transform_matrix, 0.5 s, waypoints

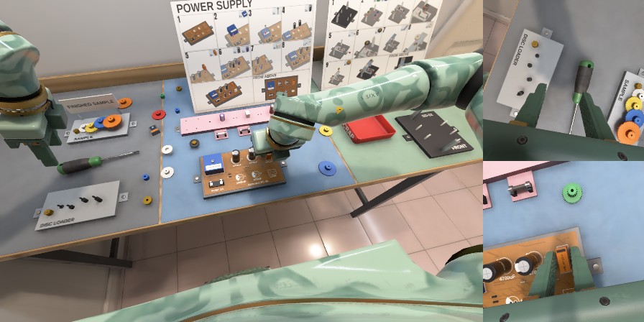R 442 -150 37, 34 0 -94, -1 -100 0, 21. L 478 331 136, -5 36 -93, 99 14 1, 46. Base. Head -12 58. Camera 165 -15 463, 52 -11 -85, -21 -98 0
right matrix: 0.941 -0.007 0.339 0.442 -0.007 -1.000 -0.001 -0.150 0.339 -0.001 -0.941 0.037; gripper: 0.021
left matrix: -0.136 0.990 -0.047 0.478 0.922 0.144 0.360 0.331 0.363 0.006 -0.932 0.136; gripper: 0.046
base: 0.000 0.000 0.000
head: -0.214 1.008

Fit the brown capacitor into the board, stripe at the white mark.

right matrix: 0.940 -0.033 0.339 0.459 -0.032 -0.999 -0.010 -0.158 0.339 -0.001 -0.941 0.074
left matrix: -0.136 0.990 -0.046 0.478 0.922 0.143 0.360 0.331 0.363 0.007 -0.932 0.136
